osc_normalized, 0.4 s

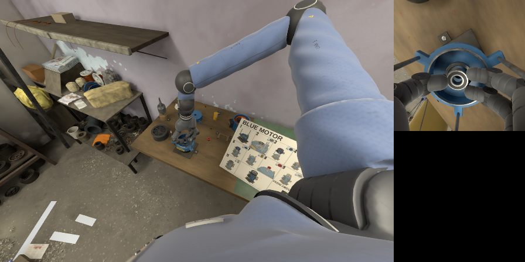R 598 -128 82, -1 8 -100, 18 -98 -8, 24, tips 0 -28 160, 15 19 161, -15 19 160. Base. Head -20 49. Camera 130 -32 711, 61 -22 -76, -34 -94 0

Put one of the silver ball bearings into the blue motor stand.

[0.001, 0.001, 0.005, 0.000, 0.000, 0.000, 0.52, 0.000, -0.033, 0.006, 0.000, 0.068, 0.006, 0.000, 0.068, 0.006, 0.000, 0.000, 0.000, 0.000, 0.000]
